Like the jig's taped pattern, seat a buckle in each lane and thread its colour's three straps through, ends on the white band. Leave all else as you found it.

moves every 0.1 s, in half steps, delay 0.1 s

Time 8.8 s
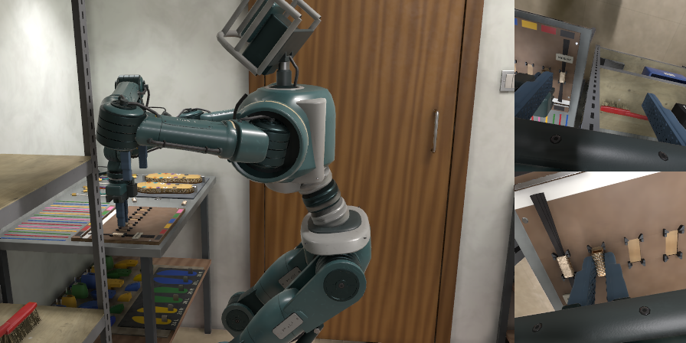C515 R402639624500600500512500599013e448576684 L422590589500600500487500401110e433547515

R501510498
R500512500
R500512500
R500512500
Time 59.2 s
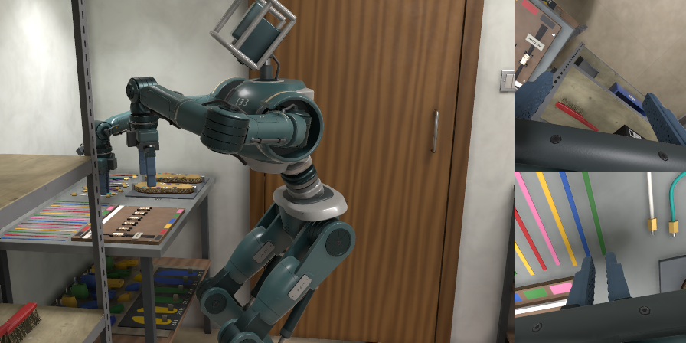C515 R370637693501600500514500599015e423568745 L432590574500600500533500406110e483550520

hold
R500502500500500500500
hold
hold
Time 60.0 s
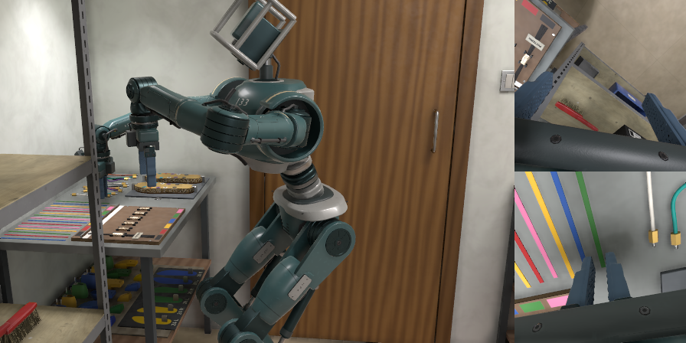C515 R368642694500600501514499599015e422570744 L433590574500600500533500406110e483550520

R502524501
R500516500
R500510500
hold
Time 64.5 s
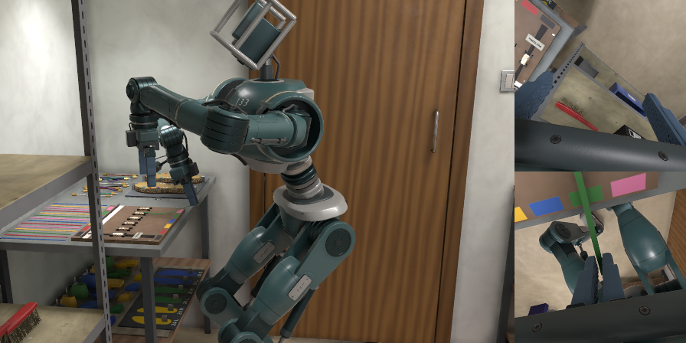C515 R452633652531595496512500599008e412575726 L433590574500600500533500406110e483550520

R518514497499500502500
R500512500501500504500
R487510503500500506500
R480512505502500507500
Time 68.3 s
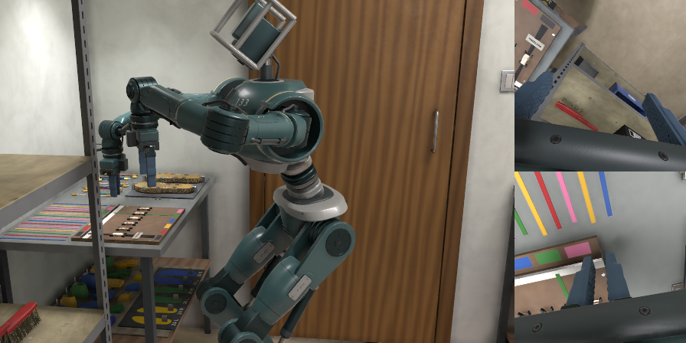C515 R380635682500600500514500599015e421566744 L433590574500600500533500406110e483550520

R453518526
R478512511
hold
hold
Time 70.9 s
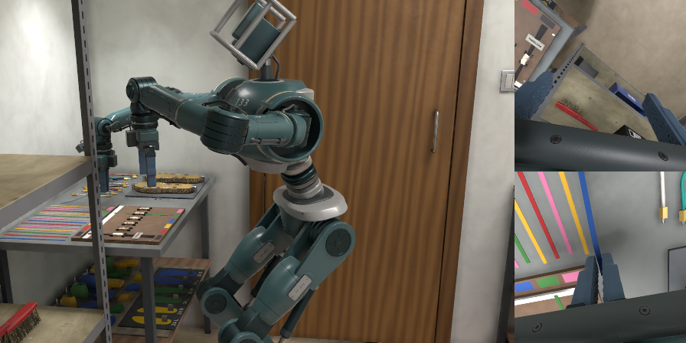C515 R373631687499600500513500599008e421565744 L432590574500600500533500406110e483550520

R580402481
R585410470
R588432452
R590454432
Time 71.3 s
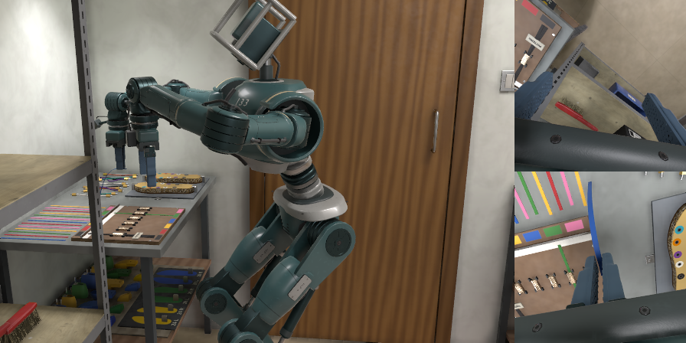C515 R390611683499600500513500599008e426559749 L433590574500600500533500406110e483550520

R588478415e466478459
R587494404
R586500402499498498500
R586502402
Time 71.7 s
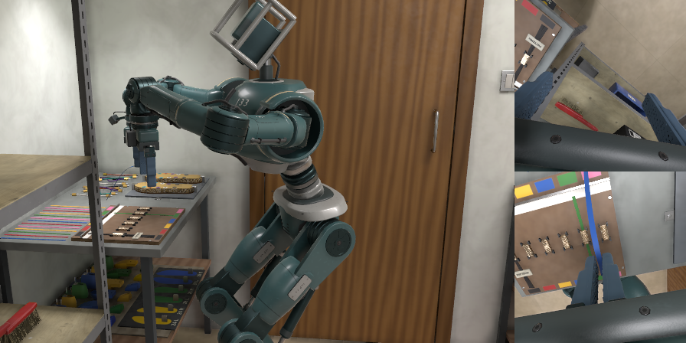C515 R409606665499600501513499599008e420555742 L433590574500600500533500406110e483550520

R582504407
R578506416
R565514437499500498500
R550522462499500496500
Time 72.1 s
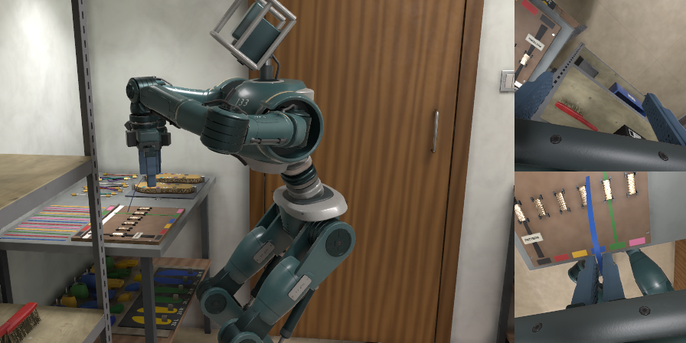C515 R426607647500600500512500599008e410554723 L432590574500600500533500406110e483550520

R536524483499500496500e491508473
R527526493499500496500e496508486
R537544496498500491500e496520493
R550566493497500487500
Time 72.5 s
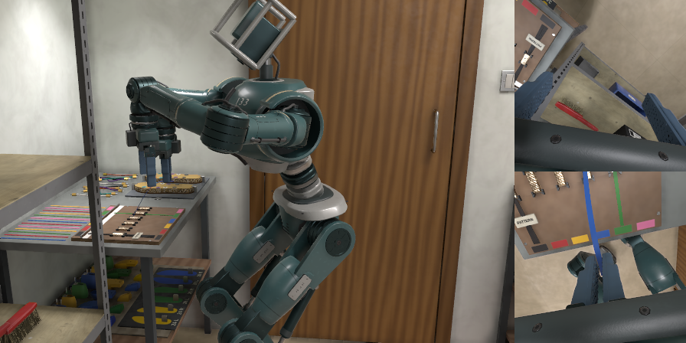C515 R434613643503600500512500599008e407555715 L433590574500600500533500406110e483550520

R558580492498500485500
R558584492499500483500
R547568495497500487500
R530544496496500491500
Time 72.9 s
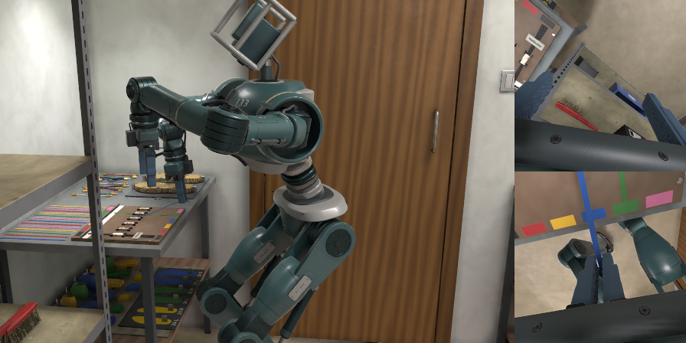C515 R445630642514599499512499599008e406566711 L432590574500600500533500406110e483550520

R515520498
hold
hold
hold
R511506499
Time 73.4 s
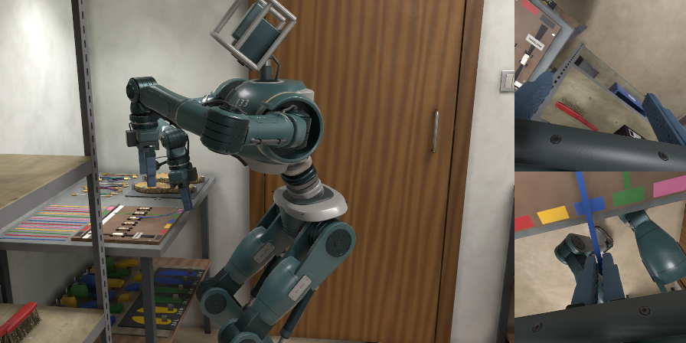C515 R448633641517599498512500599008e406570710 L433590574500600500533500406110e483550520

R524512496
R533516495
R533514495
R517512499
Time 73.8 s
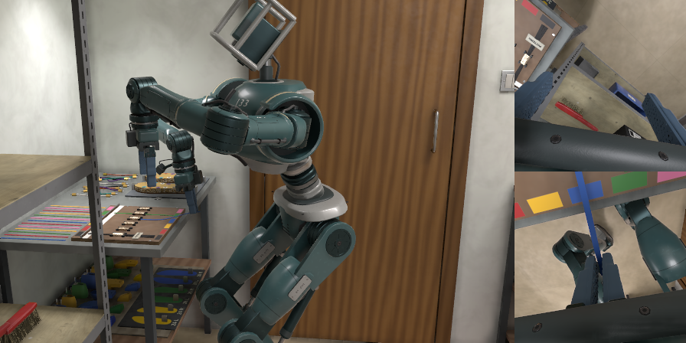C515 R453636641517599498512500599008e406572707 L433590574500600500533500406110e483550520

R500510500501500502500
R487510503501500504500
R481510503501500504500
R472510504501500504500
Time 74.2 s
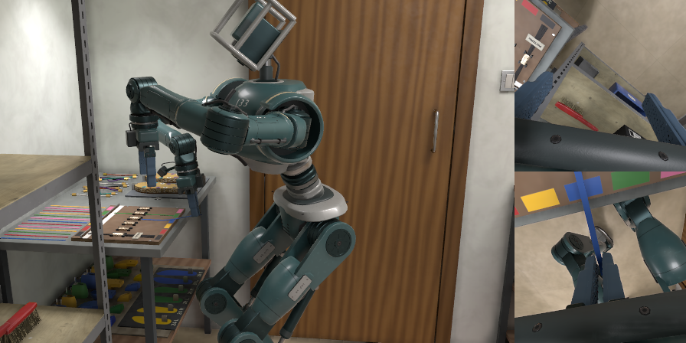C515 R453638641515599498512500599008e406574706 L433590574500600500533500406110e483550520

R465512505500500506500
R452514507502500509500
R444514507502500509500
R452510507502500509500
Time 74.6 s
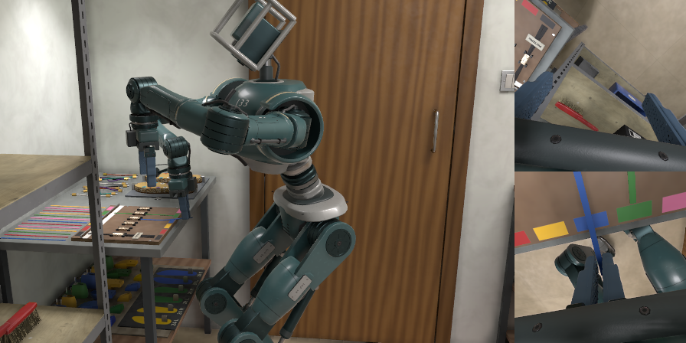C515 R445641642510599499512500599008e407573709 L433590574500600500533500406110e483550520

R463506504500500506500
R459504505500500508500
R448504506501500511500e501482513
R448502506502500509500
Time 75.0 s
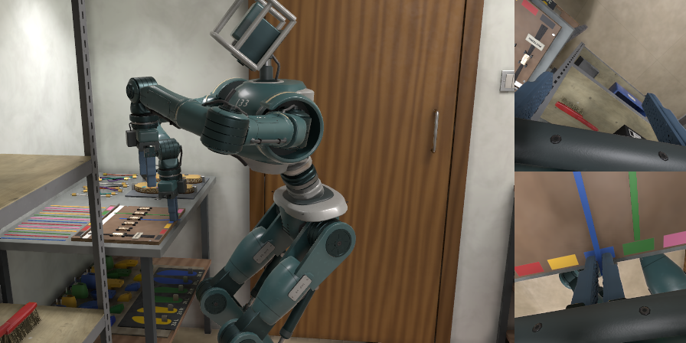C515 R435642643504600499512500599008e407572712 L433590574500600500533500406110e483550520

R457502505502500507500
R474502505501500504500
hold
hold
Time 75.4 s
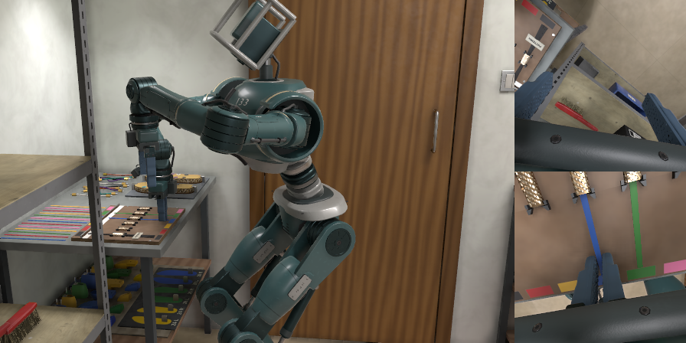C515 R428643644500600500512500599008e407570714 L433590574500600500533500406110e483550520

hold
R501500498500500500508
hold
hold
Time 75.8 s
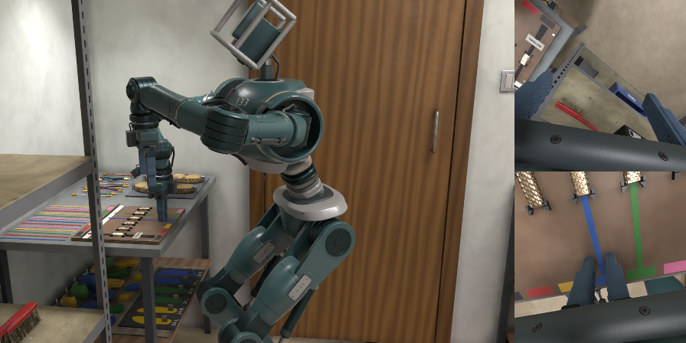C515 R428643644500600500512500599016e407570714 L433590574500600500533500406110e483550520

hold
R493494502
R477482506
R468474510
R468472516
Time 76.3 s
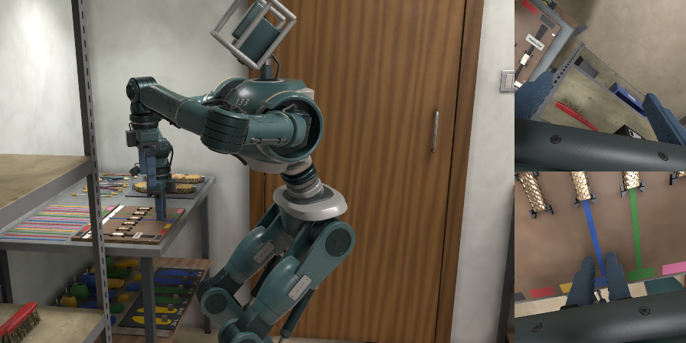C515 R426641644500600500512500599016e408568716 L433590574500600500533500406110e483550520

R471476523
R469480529
R454486539
R427492552
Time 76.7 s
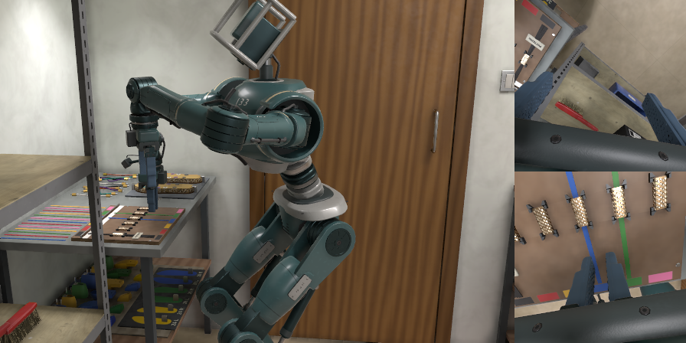C515 R419636649500600500512500599016e409565722 L433590574500600500533500406110e483550520

R405496565
R392498573
R387500576
R385500576
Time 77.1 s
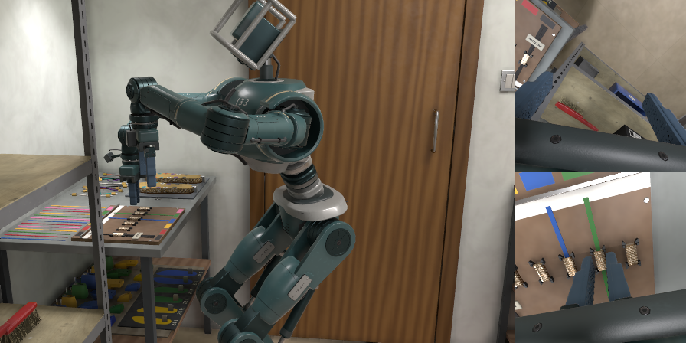C515 R401635662500600500512500599016e415564734 L433590574500600500533500406110e483550520

R390504573
R396510568e503498505
R416516555e499500498
R439518539e497502495
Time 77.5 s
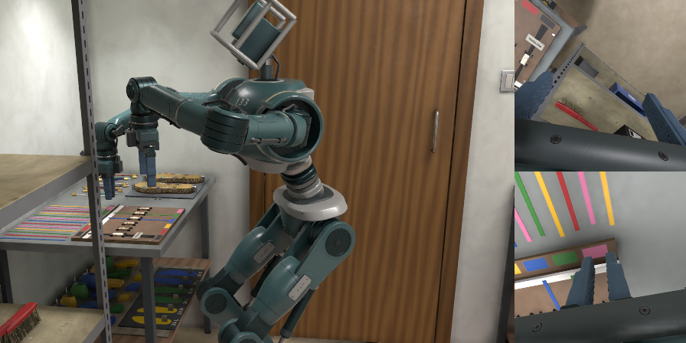C515 R377636677501600500512500599016e417563738 L433590574500600500533500406110e483550520

R467516522
hold
hold
hold
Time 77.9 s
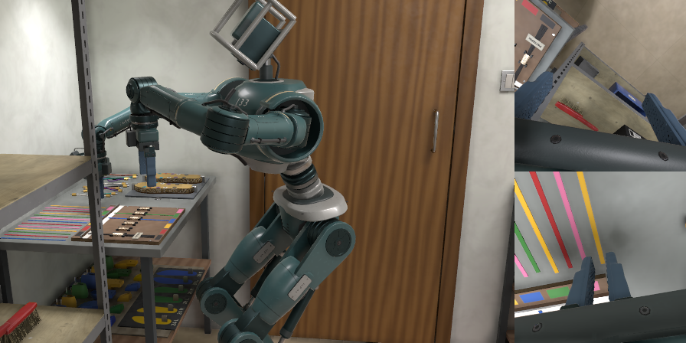C515 R368638682500600500512500599016e417564737 L432590574500600500533500406110e483550520

R500500500
R500502500
R500512500
R500524500
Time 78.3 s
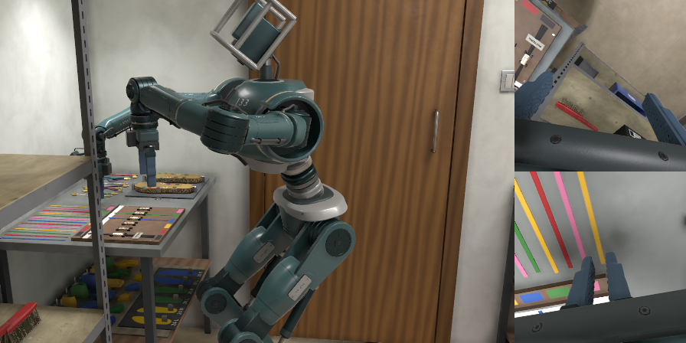C515 R369639682500600500512500599016e417564737 L433590574500600500533500406110e483550520

R500530500
R498528499
R499522502
R500516500
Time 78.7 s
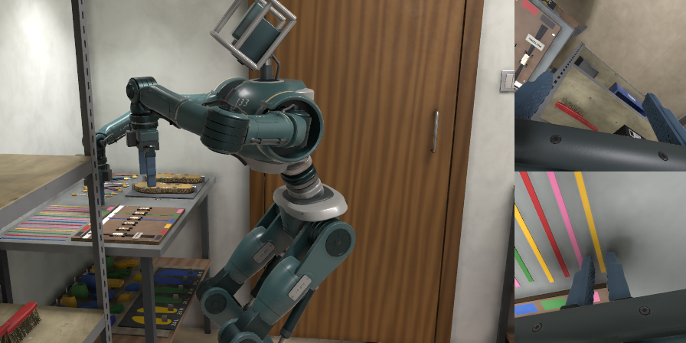C515 R368645682500600500512500599016e416566736 L433590574500600500533500406110e483550520

R500508500
hold
hold
R500504500500502500492
hold
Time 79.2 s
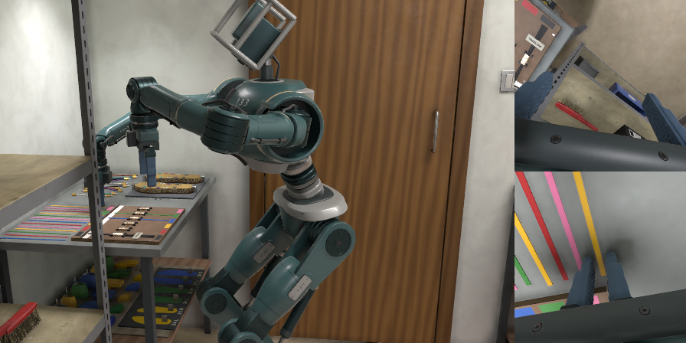C515 R368646682500600500512500599015e416567736 L433590574500600500533500406110e483550520

hold
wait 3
R504486499
R509466498
R518432497
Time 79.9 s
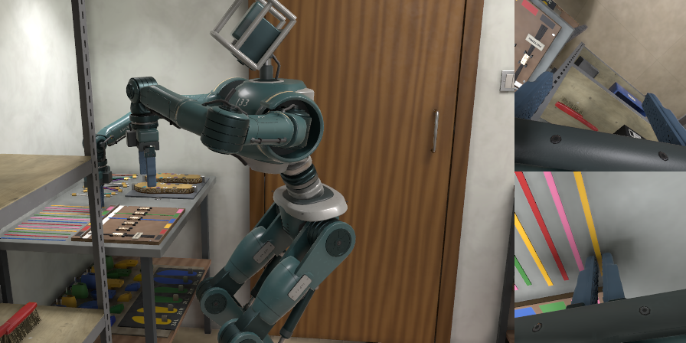C515 R369645682500600500513500599007e416567736 L432590574500600500533500406110e483550520

R528406496
R550396493
R570396489
R581404479
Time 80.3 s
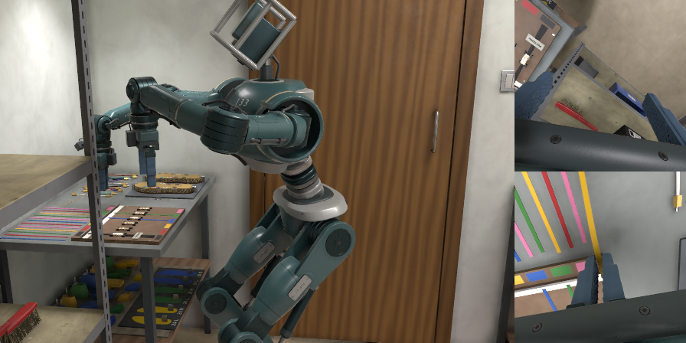C515 R375627681500600500513500599007e420561742 L432590574500600500533500406110e483550520

R586412466e513470514
R589434444e494470490
R588458423e476474466
R585482406e461480445
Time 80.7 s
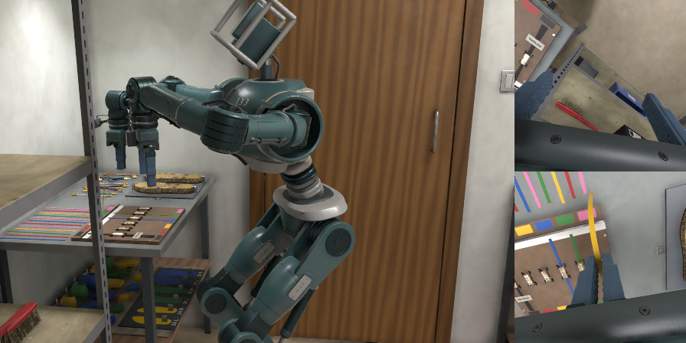C515 R393609675499600500513500599007e422555744 L433590574500600500533500406110e483550520

R581494398e453484424
R578500393e451482409
R578502393498498499500
R577502397
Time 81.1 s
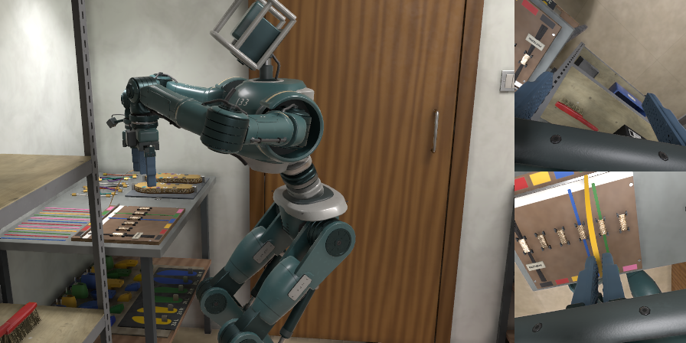C515 R410607654500600501513499599007e413550729 L432590574500600500533500406110e483550520

R574506407
R564514429499500498500
R550520454499500496500
R536522477499500496500
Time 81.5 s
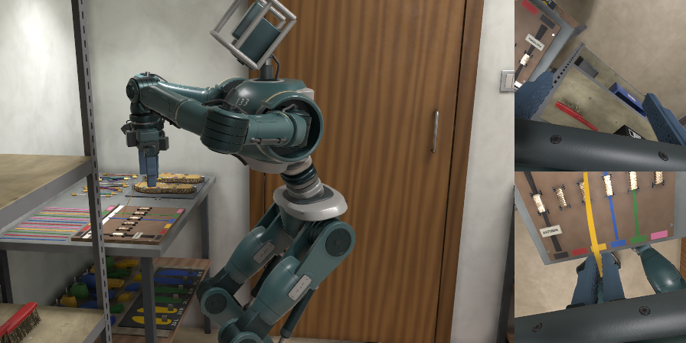C515 R426608635500600500512500599007e407549708 L433590574500600500533500406110e483550520

R527526491497500495500e497508487
R535544495498500491500
R547564495497500487500
R558580494498500485500
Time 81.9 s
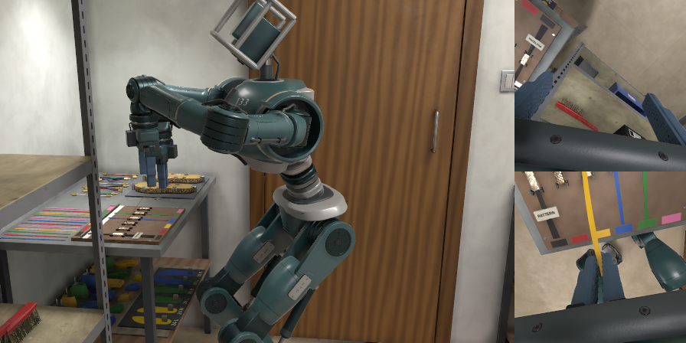C515 R433615632504600500512500599007e405552703 L433590574500600500533500406110e483550520

R558584494499500483500
R547568495498500485500
R532546497498500491500
R515522498499500496500
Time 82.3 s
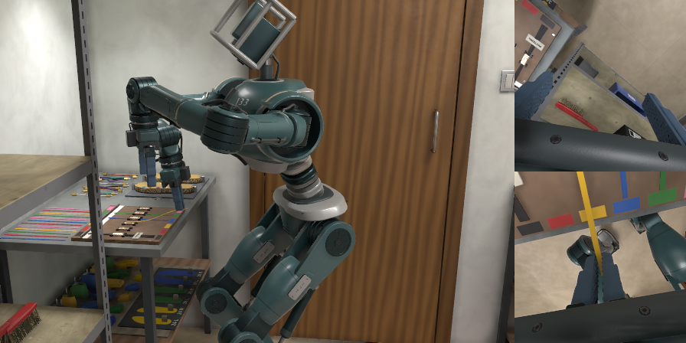C515 R445631630515599499512499599007e405564699 L432590574500600500533500406110e483550520

hold
hold
hold
R500500500
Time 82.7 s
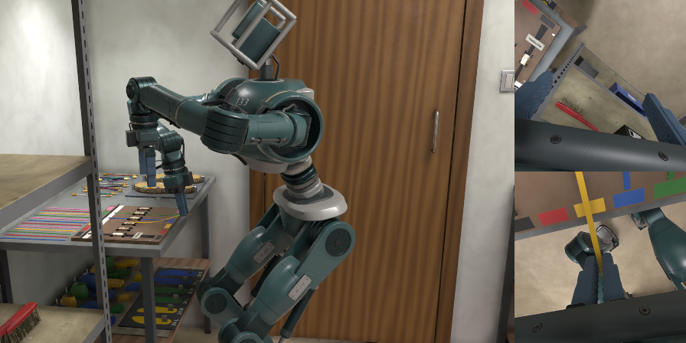C515 R446634630517599498512500599007e405566698 L433590574500600500533500406110e483550520

R502500501
R513506499
R524510496
R533514495
R533514495
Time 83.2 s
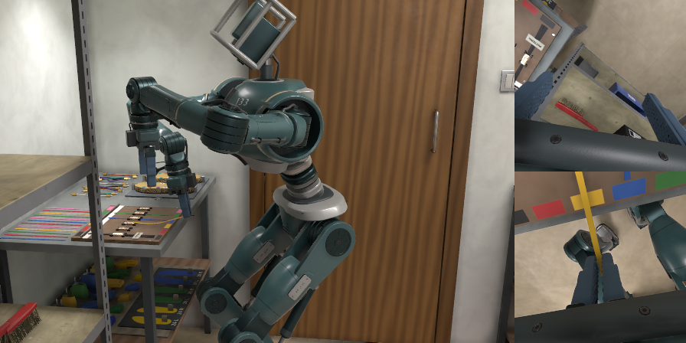C515 R450635630517599498512500599007e405567696 L433590574500600500533500406110e483550520

R519512497499500502500
R502510501
R489510503499500502500
R481510503501500504500
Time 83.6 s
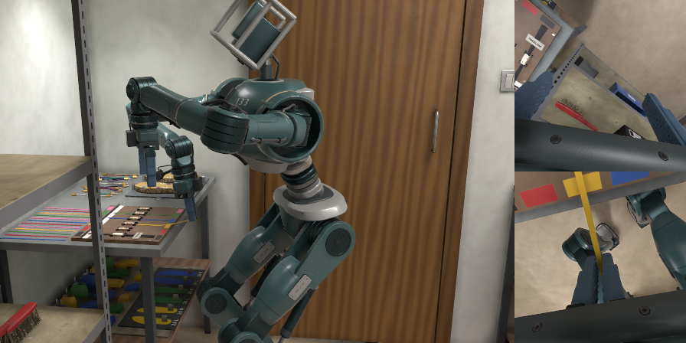C515 R453638629516599498512500599007e405569693 L433590574500600500533500406110e483550520

R472510504500500506500
R463512504500500506500
R452514507502500509500e500492515
R446512508502500509500e500490516
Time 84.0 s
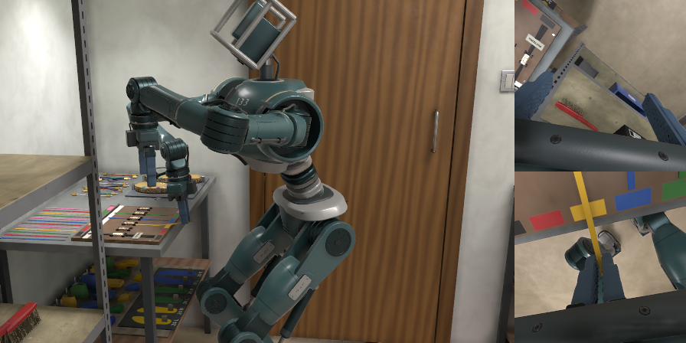C515 R446640630512599498512500599007e405569696 L432590574500600500533500406110e483550520

R450510507502500509500e500492515
R461506506500500506500e501496513
R459504505500500508500e501492511
R450504507502500509500e500492515
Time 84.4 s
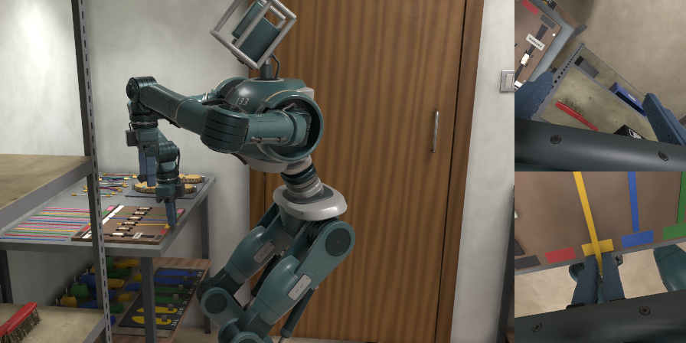C515 R437642631506600499512500599007e405567699 L433590574500600500533500406110e483549520

R448504506502500509500e500492515
R457504506502500509500e499490512
R474500503e500496508
Re500498500
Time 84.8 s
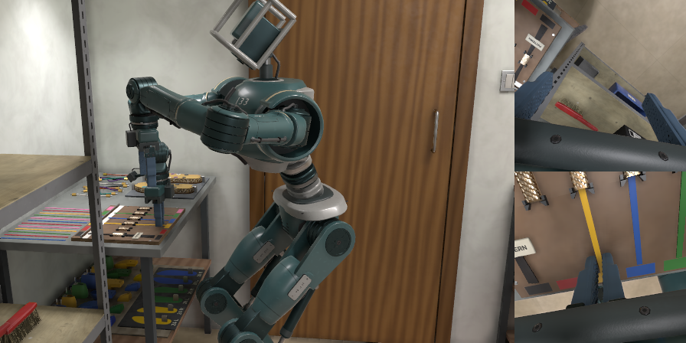C515 R427643633500600500512500599007e405565701 L433591574500600500533500406110e483550520

hold
hold
hold
hold
